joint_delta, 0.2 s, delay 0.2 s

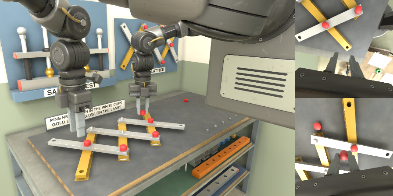R joints 90 7 -111 78 -70 4 15, 558 -87 103, 0 0 -100, -55 -83 1, 22. L joints 105 35 -122 115 -64 2 -106, 471 258 162, 0 0 -100, -100 6 0, 32. Torso joints 875. Camera -56 524 433, 66 -69 -30, -72 -70 1

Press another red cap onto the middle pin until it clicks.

R494369498397498528536478 L499499500499500500500500
